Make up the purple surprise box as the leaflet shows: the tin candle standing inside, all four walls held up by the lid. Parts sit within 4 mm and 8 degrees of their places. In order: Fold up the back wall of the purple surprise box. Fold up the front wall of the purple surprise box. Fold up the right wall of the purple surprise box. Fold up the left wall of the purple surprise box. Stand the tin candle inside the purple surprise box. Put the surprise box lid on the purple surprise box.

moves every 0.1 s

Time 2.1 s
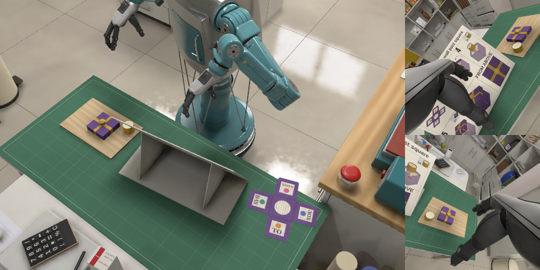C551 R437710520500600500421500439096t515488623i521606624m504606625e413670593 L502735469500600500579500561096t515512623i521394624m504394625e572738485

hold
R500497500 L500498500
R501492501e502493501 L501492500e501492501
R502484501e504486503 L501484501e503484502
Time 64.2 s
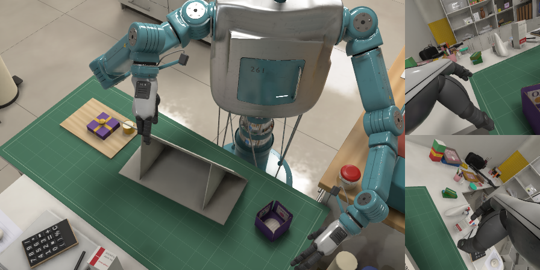C551 R472685402501600497488497401034t515513624i515581626m506543574e437689459 L577765357451587503552527581096t515512623i521394624m504394625e640722441

R465503546505492501500
R466505546505492501500
R472507540503494500500
R478507533502497500500e489501545
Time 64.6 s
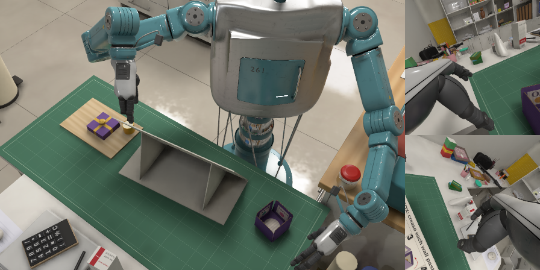C551 R459687420500600501498501400034t515513624i515581626m506543574e426687484 L577765358451587503552527581096t515512623i521394624m504394625e640722441

R482506529e499518522
R480509531501499500500e506536510
R475514538e509541517
R473519545e509536533
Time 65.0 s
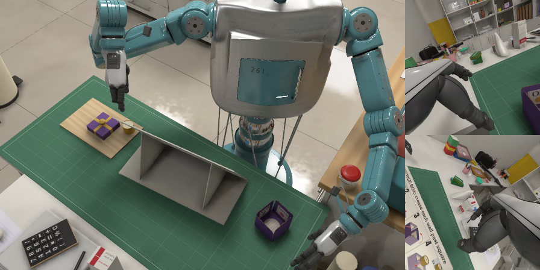C551 R450692434500600501500501400034t515513624i515581626m506543574e427700492 L577765357451587503552527581096t515512623i521394624m504394625e640723440

R473522547e510530545
R475526546502501500500e514529549 L500500500
R477530545e520530547
R479534543e527533544
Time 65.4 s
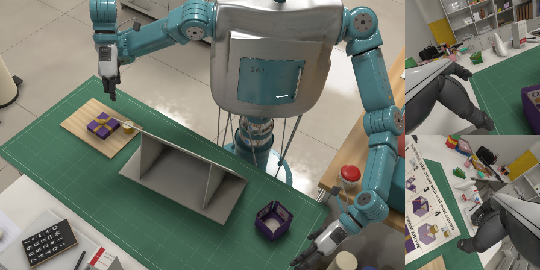C551 R439703453500600501499501400034t515513624i515581626m506543574e433713511 L577765357451587503552527581096t515512623i521394624m504394625e640722440

R481537542e533534539
R484541539e538535534
R487544536
R490547532
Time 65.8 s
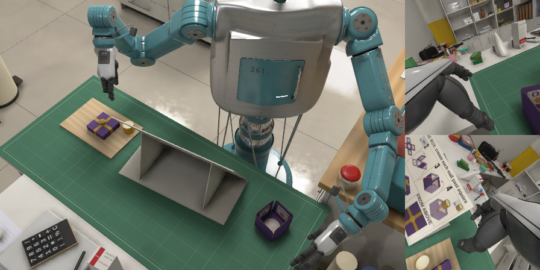C551 R433720469500600501499501400034t515513624i515581626m506543574e448728526 L577765357451587503552527581096t515512623i521394624m504394625e640723440

R493549529e547518536
R495551526e547504547
R497553523e544494549
R499554519e542496536
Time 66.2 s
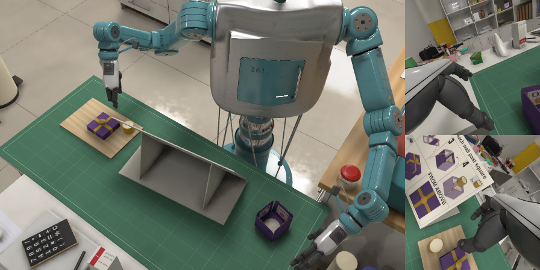C551 R431742480500600502499502400034t515513624i515581626m506543574e467731543 L577765357451587503552527581096t515512623i521394624m504394625e640722440

R502555515e540504518
R503554511
R504550508
R503541504
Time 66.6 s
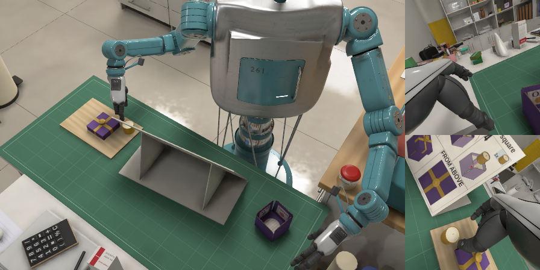C551 R432764484500600502498502400034t515513624i515581626m506543574e482734548 L577765357451587503552527581096t515512623i521394624m504394625e640722440

R503531502
R502520500
R501509500
hold
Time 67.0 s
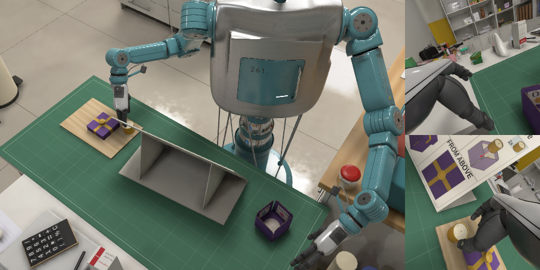C551 R432771484500600502498502400034t515513624i515581626m506543574e486735547 L577765357451587503552527581096t515512623i521394624m504394625e640722440

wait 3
R499499500
R499499501
hold
hold
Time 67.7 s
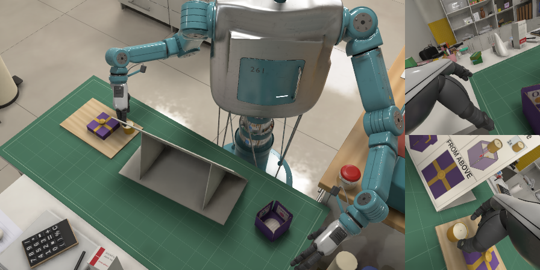C551 R432770484500600502498502400034t515513624i515581626m506543574e486735547 L577765357451587503552527581096t515512623i521394624m504394625e640722440

hold
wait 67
R500514498
R501528496t500503500i500497500
R501528497t500505500i500495500e508508491
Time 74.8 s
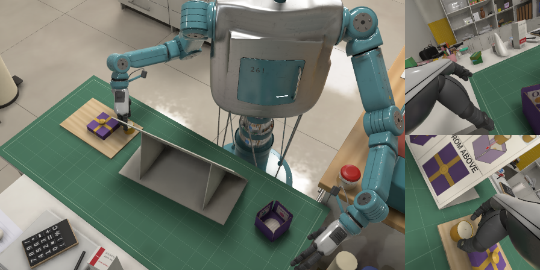C551 R432778484500600502498502400032t515514624i515579626m506543574e487736546 L577765357451587503552527581096t515512623i521394624m504394625e640722440

R500519499i500495500
R500511500t500504500i500495500
R500506500t500504500i500495500
Rt500504500i500495500
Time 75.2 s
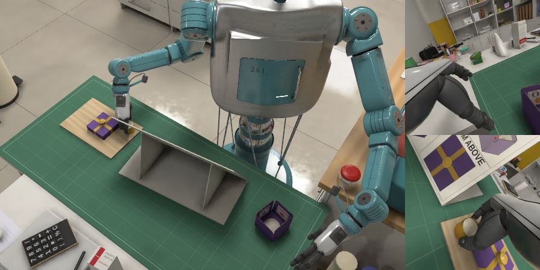C551 R432782483500600502498502400026t515518625i515574626m506543574e489738544 L577765357451587503552527581096t515512623i521394624m504394625e640723440

Rt500502500i500497500
Rt500507499i500493499m500500498
Rt500512498i501488498m500500497
Rt501513497i502487497m500500497
R500499500t501515497i502485497m500500497
R499491499m500500497
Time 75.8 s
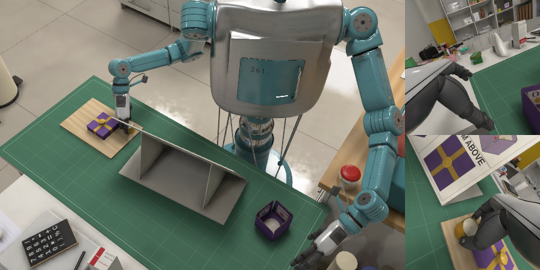C551 R432782483500600502498502400024t515519624i516572626m506543571e489738544 L577765357451587503552527581096t515512623i521394624m504394625e640723440

R498480497m500500497
R491471486m500500497
R484467473
R479471461m500500497
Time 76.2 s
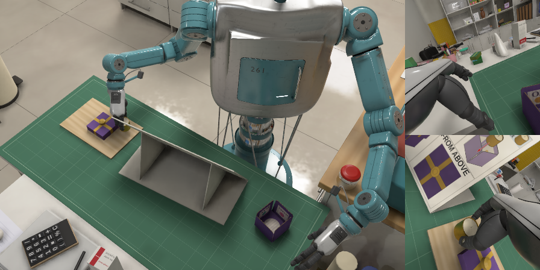C551 R429771478500600502498502400023t515519624i515572626m506543567e481737543 L577765357451587503552527581096t515512623i521394624m504394625e640723440

R478479454501500500500e456503469
R481484450502499500500m500500497
R484485447503499500500
R488484447503499500500
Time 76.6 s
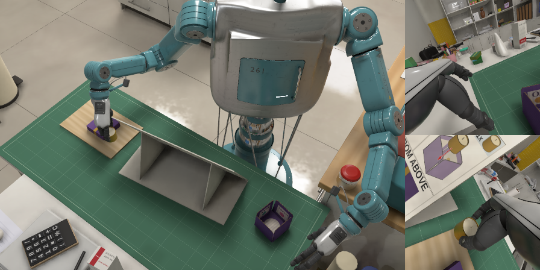C551 R421764457500600505499505400023t515519624i515572626m506543564e463737528 L577765357451587503552527581096t515512623i521394624m504394625e640723440

R492483447503499500500m500501499
R498481447503499500500
R501478448502499501500e474489457
R506475450502499501500
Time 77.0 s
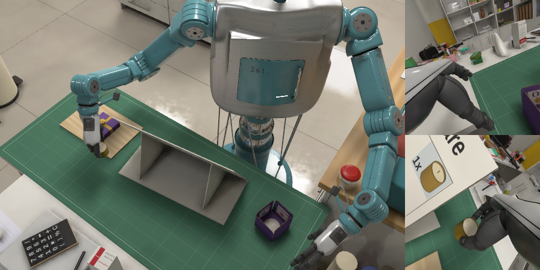C551 R420756435500599510501510401024t515519624i515572626m506544563e449733511 L577765357451587503552527581096t515512623i521394624m504394625e640722440

R509474451502499500500
R513472453503499500500
R517471455503499500500
R521469457502499500500
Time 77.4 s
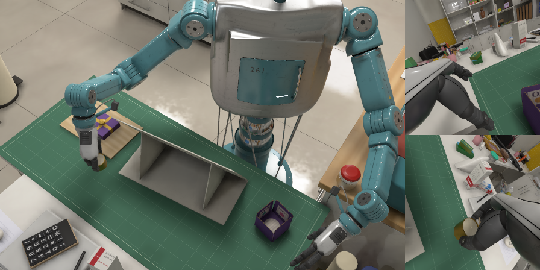C551 R425744416499599515502515401024t515519624i515572626m506544563e441725492 L577765357451587503552527581096t515512623i521394624m504394625e640722440

R524469459502499500500
R527469462502499500500e501483454
R530468464502499500500e504481456
R534468466502499500500e503476460
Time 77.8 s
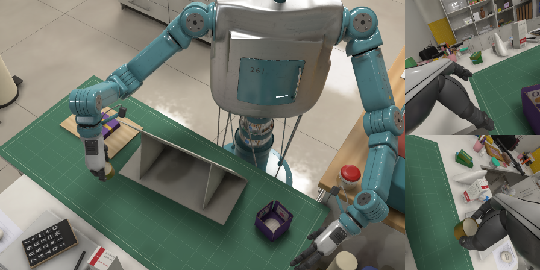C551 R437731400499598519504519402024t515519624i515572626m506544563e441717474 L577765357451587503552527581096t515512623i521394624m504394625e640722440

R535469468503499500500e501471464
R538471471503499499500e502470466
R540471473502499499500e504469469
R543472476e507471472
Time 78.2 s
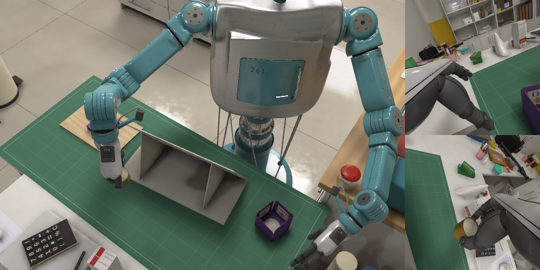C551 R453719388499597524505524403024t515519624i515572626m506544563e442704459 L577765357451587503552527581096t515512623i521394624m504394625e640723440

R545474479e511475473
R547477481e514480475
R549479483497501500500e516483476
R551482486496502500500e517486478
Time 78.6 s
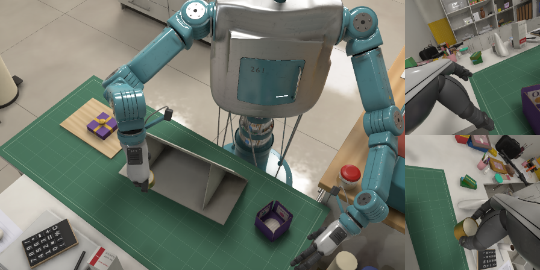C551 R472709380499597523504523403024t515519624i515572626m506544563e448695448 L577765357451587503552527581096t515512623i521394624m504394625e640722440

R553485489e518487480
R554488491497501499500e519487481
R555492493496501499500e522492482
R555496496496501500500e523495483
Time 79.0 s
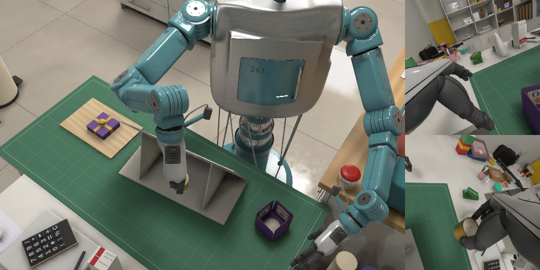C551 R495704376499598518502518402024t515519624i515572626m506544563e457690440 L577765357451587503552527581096t515512623i521394624m504394625e640722440

R556501499497502500500e523494484
R555506501497502500500e524497485
R554510503497501499500
R553516505497501499500
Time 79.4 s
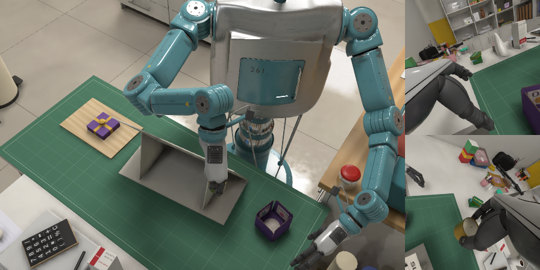C551 R518706376500599514500514401024t515519624i515572626m506544563e467689434 L577765357451587503552527581096t515512623i521394624m504394625e640723440

R551520507497501500500
R549525509497502500500
R546530510497502500500
R543535510496501500500
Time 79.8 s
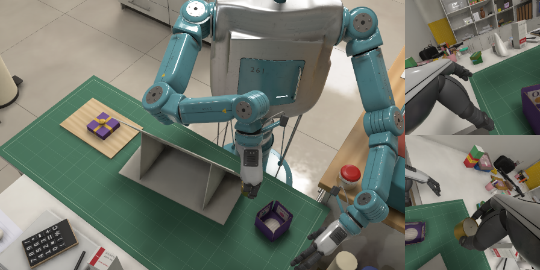C551 R539716380500600510498510401024t515519624i515572626m506544563e480695431 L577765357451587503552527581096t515512623i521394624m504394625e640723440

R539538510496501500500e520516500
R535541511497501499500e515511501
R531544511497501499500t502515498m500501500e514514502
R526548510497501500500e515521505
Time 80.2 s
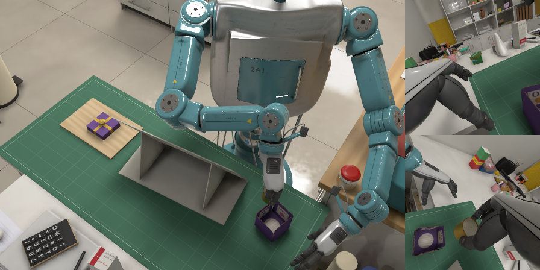C551 R554733384500600505496505400024t515519624i515572626m506544563e487701431 L577764357451587503552527581096t515512623i521394624m504394625e640722440

R521551509497502500500e514525508
R516549507
R510545505
R505537503499500500500
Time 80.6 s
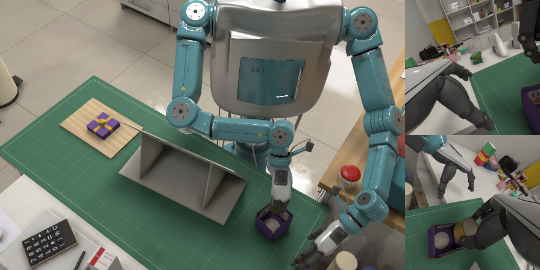C551 R561754387500600503494503400024t516520625i515573626m506545563e492711435 L577765357451587503552527581096t515512623i521394624m504394625e640722440

R502528502
R501516501
hold
hold
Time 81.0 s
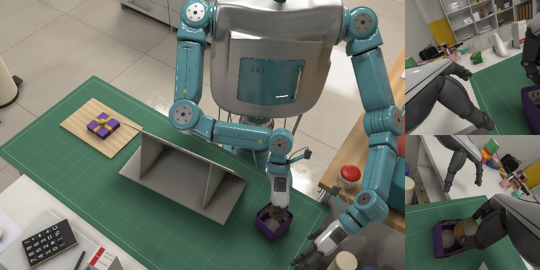C551 R561761388500600502494502400024t516520625i515573626m506545563e493715437 L577765357451587503552527581096t515512623i521394624m504394625e640722440

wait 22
Rt500514497
hold
hold
hold
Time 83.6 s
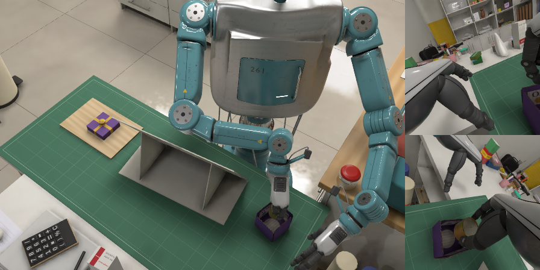C551 R561761388500600502494502400024t515519625i515572626m506545563e493715437 L577765357451587503552527581096t515512623i521394624m504394625e640722440

R500509500
R500519500
R500527500
R500529500e502508505
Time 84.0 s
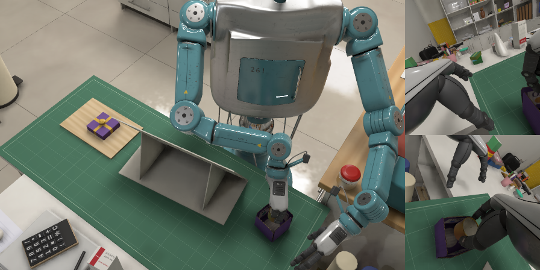C551 R561768388500600502494502400024t515519624i515572626m506545563e494718438 L577765357451587503552527581096t515512623i521394624m504394625e640722440

R500530500
R500529500
R500525501
R500519500
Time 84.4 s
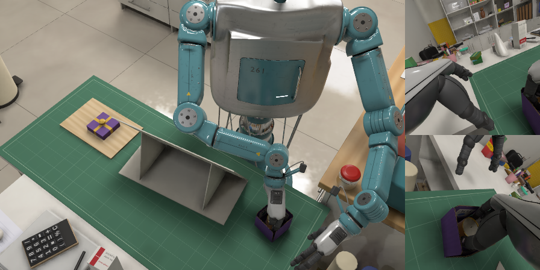C551 R561780388500600502494502400024t515519624i515572626m506545563e496721441 L577765357451587503552527581096t515512623i521394624m504394625e640723440

R500512500
R500507500t501511498i501489498
R500504500t500504500i500496500
Rt500499500i500501500
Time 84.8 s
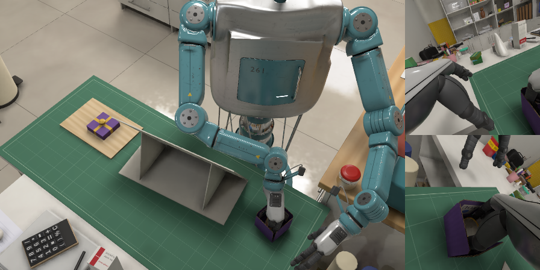C551 R561784388500600501494501400025t515519625i515573626m506545563e496723442 L577764357451587503552527581096t515512623i521394624m504394625e640722440

Rt500499500i500501500
Rt500499500i500502500
Rt500498500i500502500
Rt500496500i500504500
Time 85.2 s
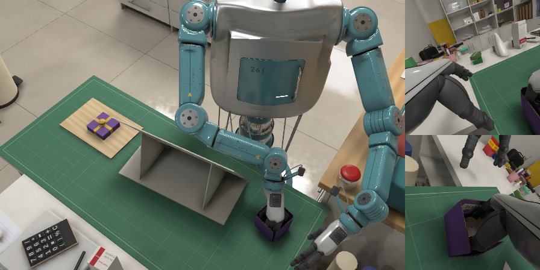C551 R561784388500600502494502400029t515516625i515576626m506545563e496723442 L577765357451587503552527581096t515512623i521394624m504394625e640723440

hold
Rt500499500m500499505
Rm500500506
Rt500501500m500500506
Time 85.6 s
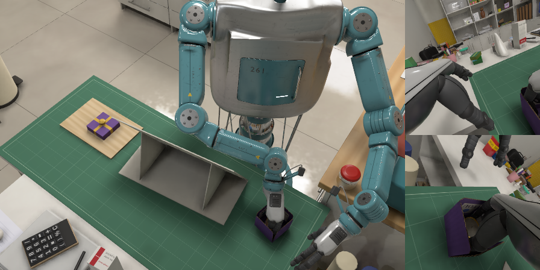C551 R561784388500600502494502400032t515514625i515578626m506545568e496723442 L577765357451587503552527581096t515512623i521394624m504394625e640723440

Rm500500506
Rm500499505
hold
hold
Rm500500501
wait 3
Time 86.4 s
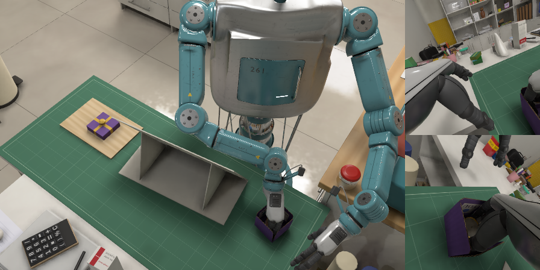C551 R561784388500600502494502400031t515515625i515578626m506544574e496723442 L577765357451587503552527581096t515512623i521394624m504394625e640723440

R500490500
R500480500
R500470500e494488492
R500464500e494485490
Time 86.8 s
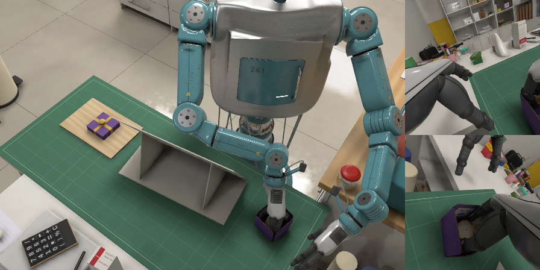C551 R561777388500600501494501400031t515515625i515578626m506544574e495720440 L577765357451587503552527581096t515512623i521394624m504394625e640722440

R499457499e494483489
R498452498e494482489
R495448497e493479488
R492446496501500500500t500503500i500496500e492476488
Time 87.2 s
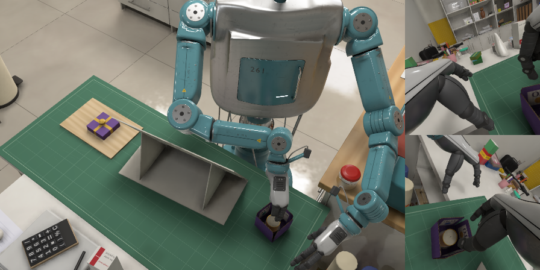C551 R560757387500600501494501400031t515515625i515578626m506544574e492713435 L577765357451587503552527581096t515512623i521394624m504394625e640723440

R487446494502500500500t500506500i500494500
R483447493503499500500
R479450492503498500500t500502499i500497499
R475451491503498501500t500506499i500493499m500500499
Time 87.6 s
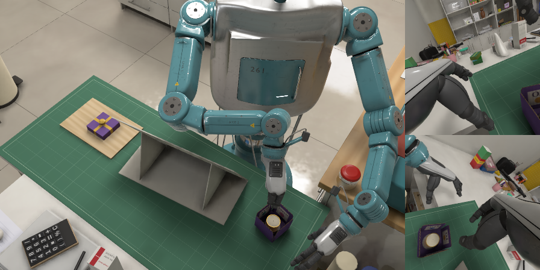C551 R554735385501600504496504400023t515520625i515573626m506544574e487703432 L577765357451587503552527581096t515512623i521394624m504394625e640722440

R470454490503498501500t500501500i500499500m499500500
R466457489503498500500i500501500m500500501e478474498
R461461489503498500500m500500501e475475500
R457464489503499500500
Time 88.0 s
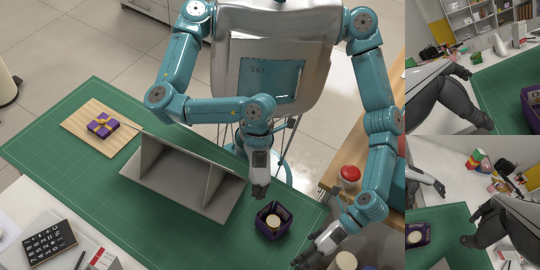C551 R540717380500600508499508400021t515521624i515572625m506544575e478692430 L577765357451587503552527581096t515512623i521394624m504394625e640722440

R454470490504499500500
R452474490503498500500
R449479492503498500500
R447484493503498500500
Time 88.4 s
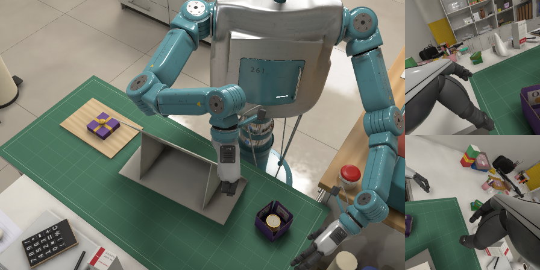C551 R520705376500599513501513401022t515521625i515572625m506544575e467686433 L577765357451587503552527581096t515512623i521394624m504394625e640723440

R445490495503499500500
R445495497503499501500
R445500499503498501500
R444505502503498500500e472499521
